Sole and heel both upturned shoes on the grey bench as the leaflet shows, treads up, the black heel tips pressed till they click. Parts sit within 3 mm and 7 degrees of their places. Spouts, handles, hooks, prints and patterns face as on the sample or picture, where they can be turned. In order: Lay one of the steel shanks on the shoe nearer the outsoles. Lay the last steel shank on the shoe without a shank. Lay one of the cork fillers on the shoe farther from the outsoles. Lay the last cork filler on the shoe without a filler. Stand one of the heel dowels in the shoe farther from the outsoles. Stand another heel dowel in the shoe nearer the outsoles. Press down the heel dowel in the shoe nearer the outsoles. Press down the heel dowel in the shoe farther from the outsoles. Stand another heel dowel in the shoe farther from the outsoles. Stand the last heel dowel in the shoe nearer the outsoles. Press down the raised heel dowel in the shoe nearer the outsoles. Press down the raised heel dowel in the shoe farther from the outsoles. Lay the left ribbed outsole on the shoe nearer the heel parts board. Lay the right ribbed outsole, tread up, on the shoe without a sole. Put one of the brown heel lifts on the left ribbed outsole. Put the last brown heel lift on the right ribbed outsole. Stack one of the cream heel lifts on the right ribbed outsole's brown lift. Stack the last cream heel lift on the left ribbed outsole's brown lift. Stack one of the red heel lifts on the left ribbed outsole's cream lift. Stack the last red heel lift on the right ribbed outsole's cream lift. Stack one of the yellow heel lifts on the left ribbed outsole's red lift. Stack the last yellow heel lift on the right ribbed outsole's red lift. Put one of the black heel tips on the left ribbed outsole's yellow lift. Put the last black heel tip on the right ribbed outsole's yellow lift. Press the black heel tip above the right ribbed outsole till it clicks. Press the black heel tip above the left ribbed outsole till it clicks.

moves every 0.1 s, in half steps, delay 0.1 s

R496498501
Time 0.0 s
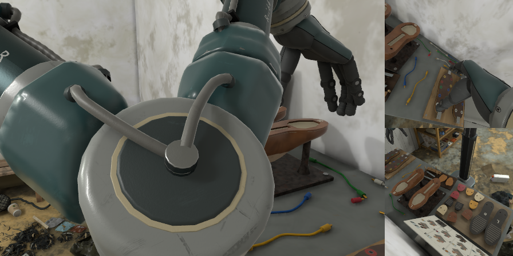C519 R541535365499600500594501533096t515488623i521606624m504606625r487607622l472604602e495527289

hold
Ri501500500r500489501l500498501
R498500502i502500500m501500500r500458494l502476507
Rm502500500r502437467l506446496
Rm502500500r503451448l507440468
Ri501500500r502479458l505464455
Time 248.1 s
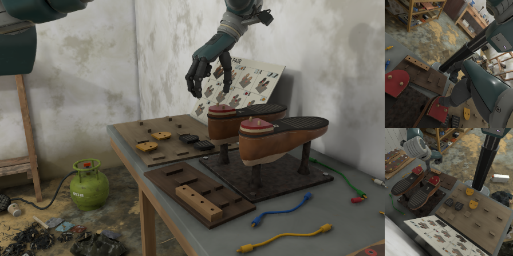C519 R507546451501600499414500449070t514504624i524589625m507589625r490540566l478539559e500478394

R410532578500490500500
R412538578500490500500
R414544576502490502500e499526577
R415552573502492502500e495528576
R419558571500492500500e490532581
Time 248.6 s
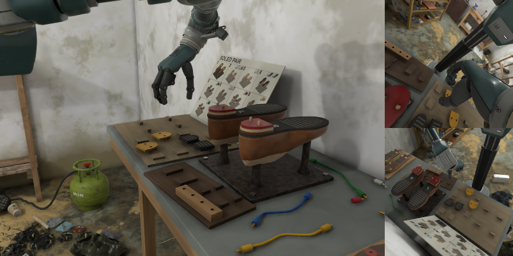C519 R484557471500600499419499442070t514504624i524589625m507589625r490540566l478539559e500483413

R424568566500492500500e486544582
R430578563502492500500e481550578
R440588553502492500500
R451592543502494500500
R466588528500496500500e478562546
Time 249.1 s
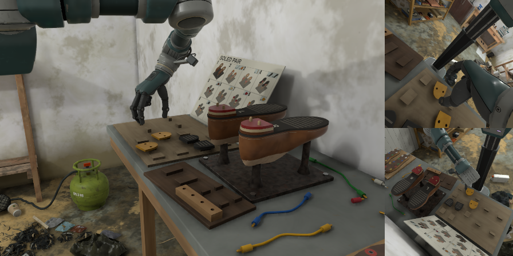C519 R467579486500600499423499436070t514504624i524589625m507589625r490540566l478539559e495497433

R480578516500496500500e480548536
R491554506
R496534503
R498514500502500500500
hold
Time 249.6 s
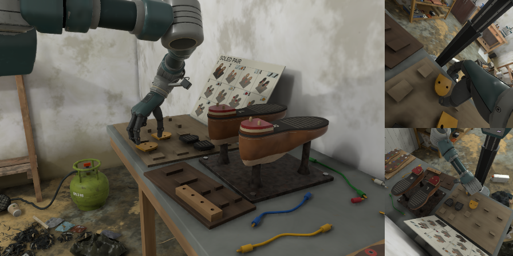C519 R464592488500600499424499435070t514504624i524589625m507589625r490540566l478539559e492505438

hold
hold
R498500500
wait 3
R498510500
R498522500
R498528500
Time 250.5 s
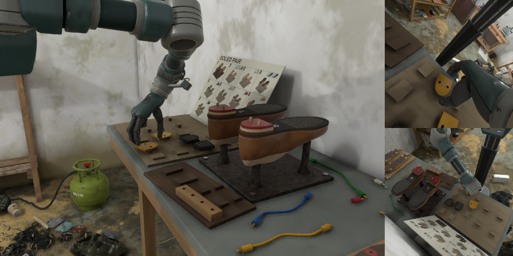C519 R465593488500600499424500435070t514504624i524589625m507589625r490540566l478539559e492507438

R496526499
R496516499
hold
hold
hold
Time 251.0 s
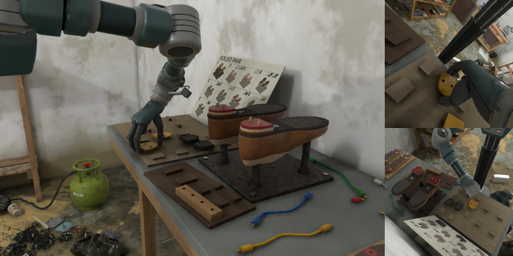C519 R464598488500600499424500435070t514504624i524589625m507589625r490540566l478539559e491510439

Rt501507500i500495500m500495500
hold
Rt500506500i500495500m500495500
Rt500505500i500495500m500495500
Rt500500501i500495500m500495500
Rt500504500i500499500m500499500
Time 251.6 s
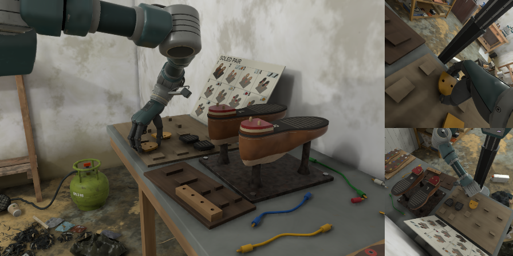C519 R464598488500600499424500435058t515509624i524582625m507582625r490540566l478539559e491509439

Rt501509500i500499500m500499500r500500497l501501498
hold
Ri499497500m500497499r500500497l501501497
R498498500r500500497
R498494500l500500498
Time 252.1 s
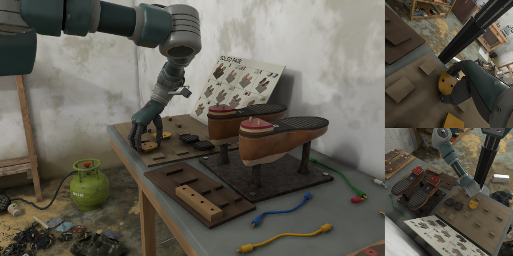C519 R464598488500600499424500435057t515511624i524584626m507584625r490540562l479540557e491509439

R498484500i500496500r500500497l500500498
R504470497500506500500e507478495
R511456494500518500500t500507500r500501498l500501498
R522446488500534500500
R529446483500550500500
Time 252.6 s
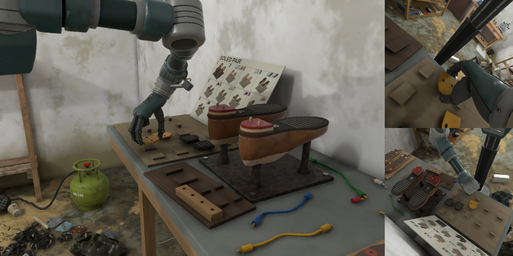C519 R467589487500600499416500445057t515511625i524583626m507583625r490541559l478541553e494504433

R535448480500560500500e531470422
R535454480500564500500e527470418
R531458482500566500500e521470421
R529462483500566500500e516476418
R528466483500566500500e513476421
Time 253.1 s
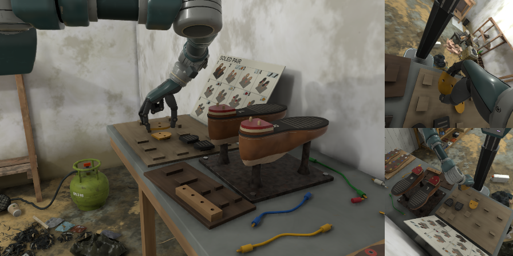C519 R477577482500600499400500500057t515511625i524583626m507583625r490541559l478541553e501496412

R528466485500566500500e507476422
R528466485500566500500e503476422
R526470485500566500500e499476423
R526470485500566500500e494468432
R526470485500566500500e491464437
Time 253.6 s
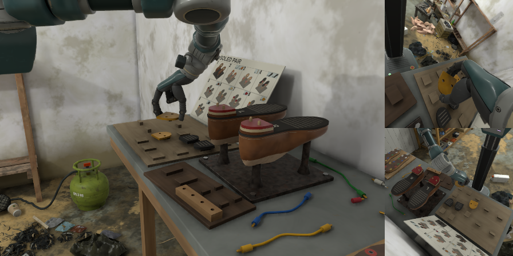C519 R485569478500600499418500557057t515511625i524583626m507583625r490541559l478541553e502488393

R526470485500566500500e489466437
R526472485502566500500e487458445
R526474485500566500500e484452454
R526472485500566500500e482460456
R526472485500566500500e482472456
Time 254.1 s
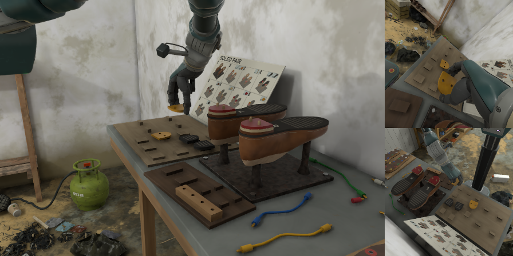C519 R492562474500600500465500594057t515511625i524583626m507583625r490541559l478541553e498477379

R528472483500566500500e483476458
R528472483500566500500e482474469
R528472485500564500500e486494468
R528474485498564500500e492524463
R532474484500566500500e496540462
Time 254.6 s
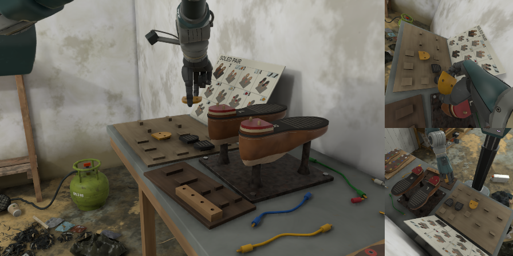C519 R500555470499600500517500598057t515511625i524583626m507583625r490541559l478541553e494473371

R535474482500568500500e496524476
R539472479500568500500e496504489
R541474479500568500500e498496498
R547478476500566500500e499492504
R545492476500560500500e503500508
